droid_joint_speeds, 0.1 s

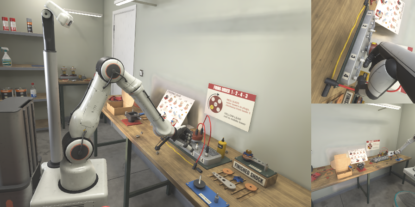R joints -13 16 126 -19 -29 -47, 695 162 106, 80 -25 -54, 25 96 -8, 17, tips 24 40 155, 24 94 156, 9 62 105, -14 57 94, -31 56 84. Torso joints 519. Base. Camera 158 -832 681, 26 93 -27, 97 -25 8

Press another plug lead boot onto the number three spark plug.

[0.28, -0.16, 0.18, -0.51, 0.22, 0.56, 0.88, 0.000, 0.000, 0.000, 0.000, 0.000, 0.000, 0.000, 0.000, 0.000, 0.000, 0.000, 0.000, 0.000, 0.000, 0.000, 0.000, 0.000, 0.000, 0.00]
